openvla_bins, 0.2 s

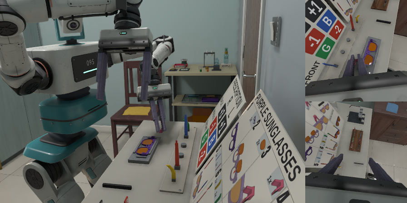R -75 -15 623, -6 98 -17, -97 -2 23, 101. L 31 99 940, 18 94 -30, -97 12 -21, 12. Base. Camera 438, -6 -95 -29

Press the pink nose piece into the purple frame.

128 128 128 128 128 128 201 123 130 123 127 102 120 1 128 128 128
